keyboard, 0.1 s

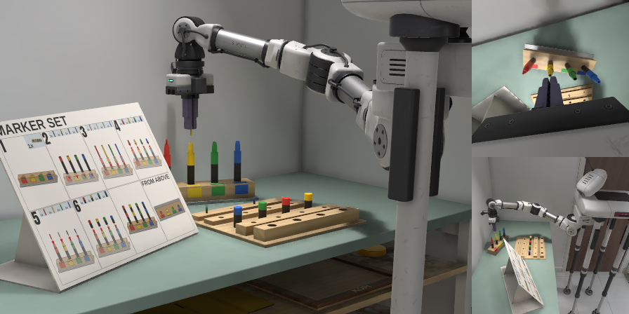R -109 239 1865, 0 100 -2, 76 1 65, 3. Base. Camera 429, 0 17 99, 100 -1 0

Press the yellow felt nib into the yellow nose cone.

> a1 f3 x3
